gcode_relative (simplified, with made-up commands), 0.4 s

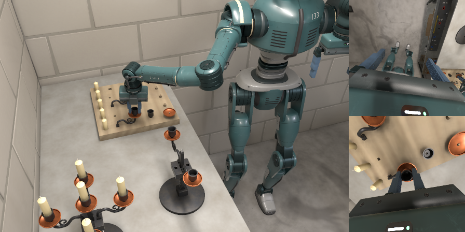R 147 -638 959, -16 -5 -99, 5 100 -6, 28. L 417 -4 1257, 0 0 -100, 0 -100 0, 110. Base. Camera 1214 -563 1780, -77 7 -63, 10 99 -2

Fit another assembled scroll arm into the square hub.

T1 G91 G1 X-0.6 Y1.1 Z22.9 A0.0 B0.0 C0.0 S0.0
